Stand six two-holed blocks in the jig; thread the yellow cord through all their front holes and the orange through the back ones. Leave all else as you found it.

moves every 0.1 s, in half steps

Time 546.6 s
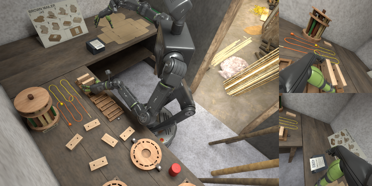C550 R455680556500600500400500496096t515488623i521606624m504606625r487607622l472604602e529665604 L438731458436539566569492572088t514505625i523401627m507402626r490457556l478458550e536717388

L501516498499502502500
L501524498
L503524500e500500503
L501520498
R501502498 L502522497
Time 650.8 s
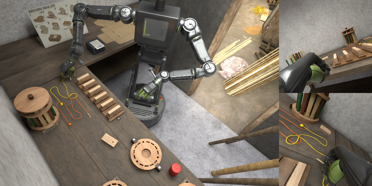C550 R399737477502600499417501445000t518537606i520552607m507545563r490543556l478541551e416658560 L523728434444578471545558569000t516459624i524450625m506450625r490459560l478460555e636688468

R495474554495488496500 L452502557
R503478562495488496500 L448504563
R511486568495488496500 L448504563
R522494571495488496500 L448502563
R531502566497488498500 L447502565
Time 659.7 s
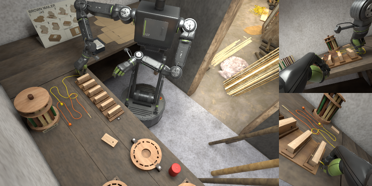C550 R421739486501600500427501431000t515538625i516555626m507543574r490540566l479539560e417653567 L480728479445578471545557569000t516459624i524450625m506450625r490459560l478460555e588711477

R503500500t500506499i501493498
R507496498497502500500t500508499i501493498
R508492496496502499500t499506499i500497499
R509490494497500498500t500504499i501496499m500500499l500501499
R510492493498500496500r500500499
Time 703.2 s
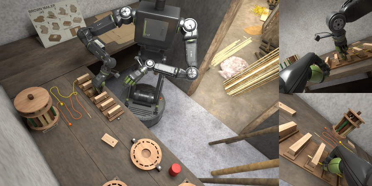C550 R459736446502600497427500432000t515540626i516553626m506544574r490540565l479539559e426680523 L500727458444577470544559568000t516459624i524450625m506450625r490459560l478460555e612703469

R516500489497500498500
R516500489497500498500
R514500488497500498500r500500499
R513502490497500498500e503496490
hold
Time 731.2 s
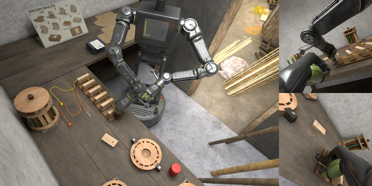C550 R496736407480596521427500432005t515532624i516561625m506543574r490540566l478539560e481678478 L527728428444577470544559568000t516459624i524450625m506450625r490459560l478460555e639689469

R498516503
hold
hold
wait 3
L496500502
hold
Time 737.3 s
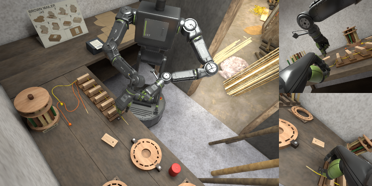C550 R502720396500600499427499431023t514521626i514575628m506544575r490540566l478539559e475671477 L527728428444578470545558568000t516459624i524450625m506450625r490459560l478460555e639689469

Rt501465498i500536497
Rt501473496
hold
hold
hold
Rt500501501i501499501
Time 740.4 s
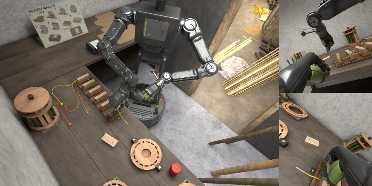C550 R490721399500600499425499434006t518531606i518562607m506543573r490540565l479539558e466671480 L527728428444578470545558568000t516459624i524450625m506450625r490459560l478460555e639689469

R399502535500510500500l500500501
R395502537500510500500
R396502535500508500500
R398504533500508500500
R396506535500510500500e444494545
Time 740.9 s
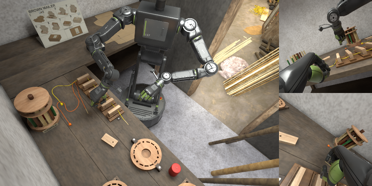C550 R461722408500600499419499441005t518532606i518562607m506543574r490540566l478539559e447672492 L527728429445578470545558568000t516459624i524450625m506450625r490459560l478460555e639689469

R403512533500510500500e453492540
R414520528500508500500
R435534524500506500500
R455542516
R472550511
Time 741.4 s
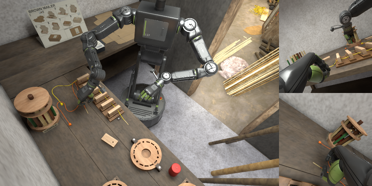C550 R442730414500600499416500445005t518532606i518562607m506543574r490540566l478539559e438674501 L527728429445578470545558568000t516459624i524450625m506450625r490459560l478460555e639689469

R481554508
R488550506
R491540506
R495524504
hold
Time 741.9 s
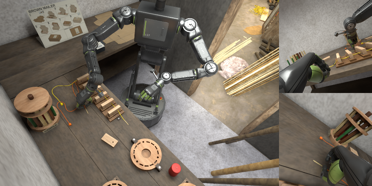C550 R439740415500600499416500445005t518532606i518562607m506543574r490540566l478539559e438678502 L527728429445578470545558568000t516459624i524450625m506450625r490459560l478460555e639689469

hold
hold
R502500501
hold
R504500501
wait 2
R502502501
R502510501
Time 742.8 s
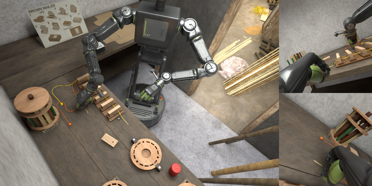C550 R440740414500600499416499445005t518532606i518562607m506543574r490540566l478539559e439679502 L527728429445578470545558568000t516459624i524450625m506450625r490459560l478460555e639689469

R502520501
R502526501
R502526501500502500500e509502492
R502520501
R500514500500500500500
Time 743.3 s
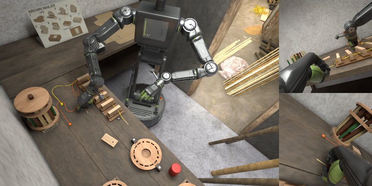C550 R440745414500600499416500446005t518532606i518562607m506543574r490540566l478539559e440680501 L527728428445578470545558568000t516459624i524450625m506450625r490459560l478460555e639689469

R500514503
R500512503
hold
R502502501i500500501
hold
Ri500501501
hold
R502504501i499501501
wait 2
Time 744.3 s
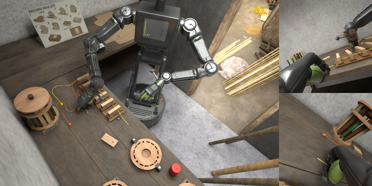C550 R440747414500600499416500446005t518532606i518561607m506543574r490540566l478539559e441681501 L527728429445578470545558568000t516459624i524450625m506450625r490459560l478460555e639689469

hold
Rt500505500i501496501
hold
R502506501i501495500
R503506502i500495500
Ri500495500
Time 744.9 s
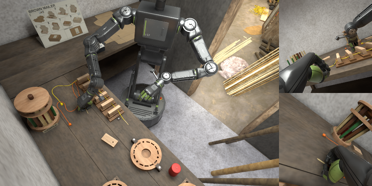C550 R440747414500600499416499446000t518537606i519556607m506543574r490540566l478539559e441681501 L527728429445578470545558568000t516459624i524450625m506450625r490459560l478460555e638689469

Rt500496500
Rt500497500
Rt500502499i500498499m500500499r500500499
Rt500508497i501495497m500500497r500500497l501500498
Rt501512495i502491495m500500497l501500497
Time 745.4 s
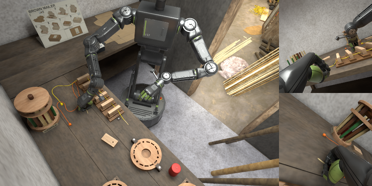C550 R440748414500600499416500446000t518537605i519553606m506543572r490540564l479539558e441681501 L527728429445578470545558568000t516459624i524450625m506450625r490459560l478460555e639689469

Rt501510495i502491495m500500497r500500497
Rt501510494m500500497r500500497l501500497
R500500503t501511494i502490495m500500497r500500497
R500494503m500500497r500500497l500501498
R500488503m500500497r500501497l500500498
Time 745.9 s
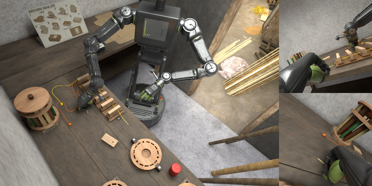C550 R440747414500600499416500446000t518538606i519552607m506543567r490540560l479540554e441681501 L527728428445578470545558568000t516459624i524450625m506450625r490459560l478460555e639689469

R502484501
R502482501i502491494m500500497r500501497l500501498
R500480503
R500480503
R502480501m500501498r500501499l500501499
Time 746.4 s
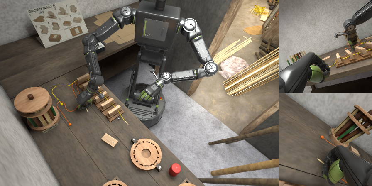C550 R440742414500600499416500446000t518538606i519552607m506543564r490541557l478541552e439679502 L527728429445578470545558568000t516459624i524450625m506450625r490459560l478460555e639689469

R502484501
hold
R502498501m500501500r499501499
hold
hold
R499486504 L490502513
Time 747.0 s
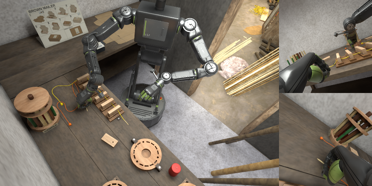C550 R440740414500600499416500446000t518538606i519552607m506545563r490542556l478541551e439678502 L527728429445578470545558568000t516459624i524450625m506450625r490459560l478460555e639689469

R494470508500498500500 L479502524
R490458513498496499500 L467500540
R488456516 L458500553
R481458526498496499500 L449502562
R471466538498496499500 L445504564
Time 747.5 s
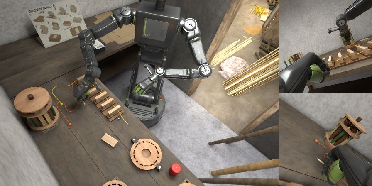C550 R436728419501600498418500443000t518538606i519552607m506545563r489542556l478541551e433674507 L515728441444578470544558568000t516459624i524450625m506450625r490459560l478460555e630694468

R456476555498494499500e457476558 L444502565
R447484568498494499500e453476572 L445502566
R442492574498496499500e456478582 L447502565
R443498577497494498500 L447502565
R443496577497494498500 L448500563
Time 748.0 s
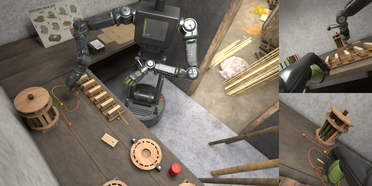C550 R420725437503600496421500439000t518538606i519552607m506545563r489542556l478541551e421668527 L499728458444578470544558568000t516459624i524450625m506450625r490459560l478460555e613702469

R443496577498494499500 L448502563
R444496575498494499500 L448502563
R441496576498494499500 L449502562e427518518
R441496576498494499500 L451502558
R444498575498494499500 L456500552
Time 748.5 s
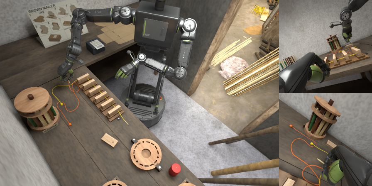C550 R403724457504600494424500435000t518538606i519552607m506545563r489542556l478541551e416661550 L484728474444577470544558568000t516459624i524450625m506450625r490459560l478460555e595709474

R446498579498494499500 L467500540
R452500581498496499500 L481502526
R463504582498496499500 L493502512
R479510584498496499500
R498518586
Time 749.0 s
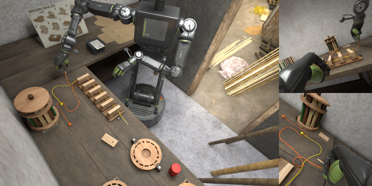C550 R393726479506600493427500432000t518538606i519552607m506545563r489542556l478541551e417651569 L480728479444577470544558568000t516459624i524450625m506450625r490459560l478460555e588711477

R515522581
R525530566 L502500501
R534534545
R537536518
R538534493
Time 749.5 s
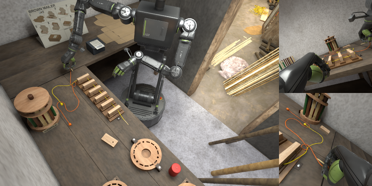C550 R400734492506600493427500432000t518538606i519552607m506545563r489542556l478541551e420645577 L480727479444577470544558568000t516459624i524450625m506450625r490459560l478460555e588711477

R535528476
R532522471
R530516470
R530512470
R526508472
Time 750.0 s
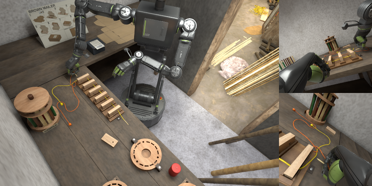C550 R408739484506600493427500432000t518538606i519552607m506545563r489542556l478541551e418651570 L480728479444577470544558568000t516459624i524450625m506450625r490459560l478460555e588711477

R521506478
R511502488
R505500496
hold
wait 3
L506502499
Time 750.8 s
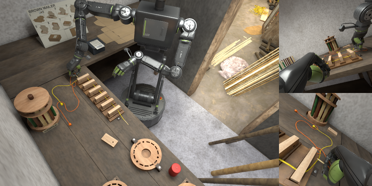C550 R410739481506600493427500432000t518538606i519552607m506545563r489542556l478541551e417653567 L480728479444577470544558568000t516459624i524450625m506450625r490459560l478460555e588711477

hold
L504502501
hold
hold
R508502496500496500500
R513504490500494500500
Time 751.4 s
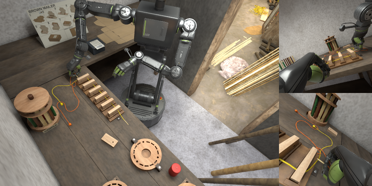C550 R410739481507600493428500431000t518538606i519552607m506545563r489542556l478541551e417653567 L481728479444577470544558568000t516459624i524450625m506450625r490459560l478460555e588711477

R514504488500494500500
R513502490
R514502491i502490493r500501500
R516502489
R515500486
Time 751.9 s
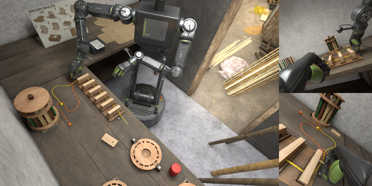C550 R414740478507600494430500429000t518538606i520552607m506545563r490543556l478541551e417655565 L481728479444577470544558568000t516459624i524450625m506450625r490459560l478460555e588711477

R516500485
R515500486
R514500488
R509500494
hold
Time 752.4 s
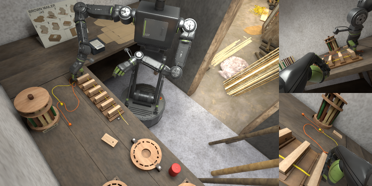C550 R417740474507600494430500429000t518538606i520552607m506545563r490543556l478541551e416657562 L481728479444577470544558568000t516459624i524450625m506450625r490459560l478460555e588711477

hold
Rt501508496i501492495
Rt500503499i500497499
Rt500499500i500501500
Rt500496500i500504500
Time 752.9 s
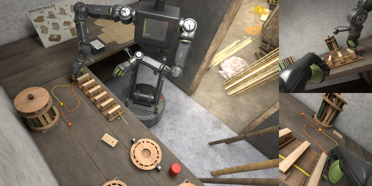C550 R417740474507600494430500429000t518537606i520552607m506545563r490543556l478541551e416657562 L481728479444577470544558568000t516459624i524450625m506450625r490459560l478460555e588711477

Rt500494500i500506500
Ri499508500m500499505r500498503l500499501
Ri498506500m500499506r500499503l501498505
Rm500500506r500498506l500499504
Rm500500506r500500504l500499503
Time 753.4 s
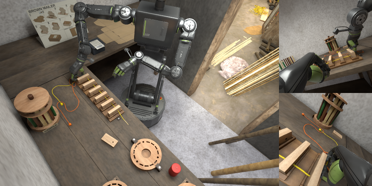C550 R417740474507600494430500429006t518532606i518561608m506544569r490541561l478540555e416657562 L481728479444577470544558568000t516459624i524450625m506450625r490459560l478460555e588711477

R500494503502502501500m500499505r500500502l500500502
R499488504505502504500r500500502
R496486509506502505500m500500502r500500502l501500502
R492486514508504506500r500500502
R491488516505504506500r500500502l501500502
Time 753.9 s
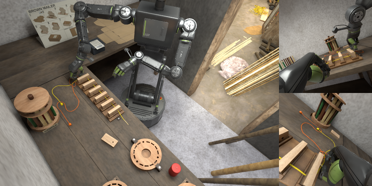C550 R415736476503600498428501431006t518532606i518562608m506544574r490541564l478539558e416656562 L481728479444577470544558568000t516459624i524450625m506450625r490459560l478460555e588711477

R493492512504502505500
R497498508503502502500r500499501
R500500503r500499501
hold
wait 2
Rt500497504i499505506
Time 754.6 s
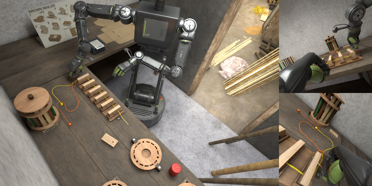C550 R414736477501600500427501432006t518532607i518562608m506544574r490540566l479539559e416656563 L481728479444577470544558568000t516459624i524450625m506450625r490459560l478460555e588711477

Rt500486514i497518516
Rt501471517i497533516
Rt500466512i499533508
Rt498473504i500524500
Rt497485499
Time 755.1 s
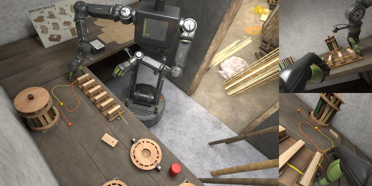C550 R414736477501600500427501432066t517492624i515604624m506544574r490540566l479539559e416656563 L481728479444577470544558568000t516459624i524450625m506450625r490459560l478460555e588711477

Rt497493498
hold
Rt499508501i500495502
Rt500517502i500489502
Rt500516501i500489501
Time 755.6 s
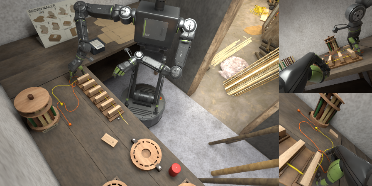C550 R414736477501600500427501432055t515501625i515597626m506544574r490540566l479539559e416656563 L481728479444577470544558568000t516459624i524450625m506450625r490459560l478460555e588711477

Rt500511500i500488500
Rt500510500i500489500
Rt500514500i500488500
Rt500513500i500488500
Rt500510500i500489500
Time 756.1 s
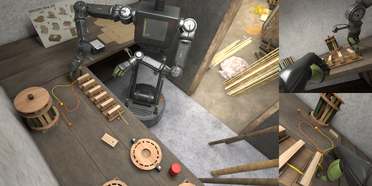C550 R414736477501600500427501432027t515519625i515579626m506544574r490540566l479539559e416656563 L481728479444577470544558568000t516459624i524450625m506450625r490459560l478460555e588711477

Rt500508500i500488500
Rt500509500i500488500
Rt500504500i500493500
Rt501506498i501493498m500500499r500500499
Rt500504500i500495500m499500500r500500501
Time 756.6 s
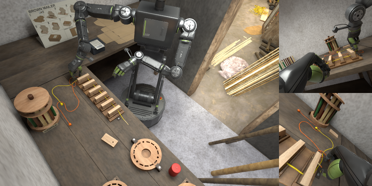C550 R414736477501600500427501432009t515529624i516564625m506544574r490540566l479539559e416656563 L481728479444577470544558568000t516459624i524450625m506450625r490459560l478460555e588711477

Rt500506499i500494499r500500499
Rt501511497i502488497m500500497r500500497l500500498
Rt500502499i500498499m501500500r501500500l500499500
Rt501506498i501494498m500500499r500500499l500500499
R510504497t499497501i499504501m500500502r500500502l500500501
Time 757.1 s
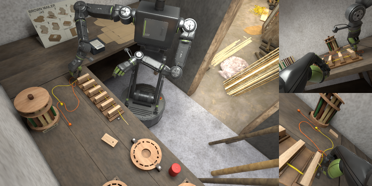C550 R414736477501600500427501432000t516537622i517555623m506544573r490540565l478539558e416656563 L481728479444577470544558568000t516459624i524450625m506450625r490459560l478460555e588711477

R515508494t500504499i500496499m500500499r499500499l500500499
R518508493t501510497i502491497m500500497r500500497l501500497
R516508495t500498501i500503501m500500501r500500501l501500501
Rt499491503i498509503
Rt499488504i497512504r500500502l500500502
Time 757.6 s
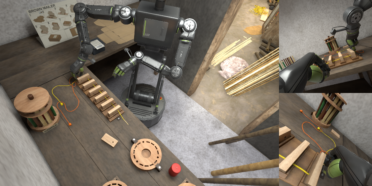C550 R417737476501600500427501432002t515535624i516560625m506544574r490540566l479539559e416657561 L481728479444577470544558568000t516459624i524450625m506450625r490459560l478460555e588711477

Rt500494502i499506502r500500501l500500501
Rt500499500i500501500
hold
Rt500508500i501494500
Rt500506500i500495500
R503500500t500506500i500494500
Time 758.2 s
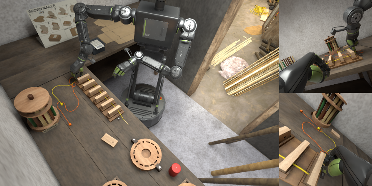C550 R417737476501600500427501432000t515537625i516558626m506544574r490540566l479539559e416657561 L481728479444577470544558568000t516459624i524450625m506450625r490459560l478460555e588711477

Rt500506500i501494500
Rt500505500i501494500
Rt500502499i500497499
Rt500504499i500495499m500500499r500500499l500500499
Ri501495499
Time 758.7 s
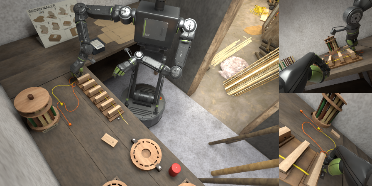C550 R417737476501600500427501432000t515538625i516554626m506544574r490540566l479539559e416657560 L481728479444577470544558568000t516459624i524450625m506450625r490459560l478460555e588711477

Rt501506499
hold
R503500500498500499500
R502498497495500496500
R504496495494500495500
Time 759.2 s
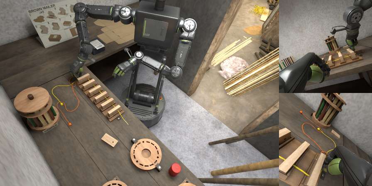C550 R417737475503600498427501432000t515539626i517554626m506544573r490540565l479539559e416657561 L480728479444577470544558568000t516459624i524450625m506450625r490459560l478460555e588711477

R504498495494500495500
R502498494494500495500
hold
hold
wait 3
R504502501
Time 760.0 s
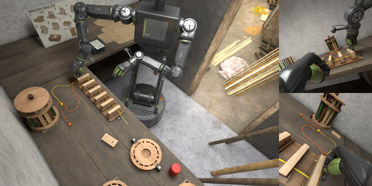C550 R417736474506600495427501432000t515539626i517554626m506544573r490540565l479539559e416657561 L481728479444577470544558568000t516459624i524450625m506450625r490459560l478460555e588711477

R506502502
hold
hold
R502500501
Rm500500499r500501499
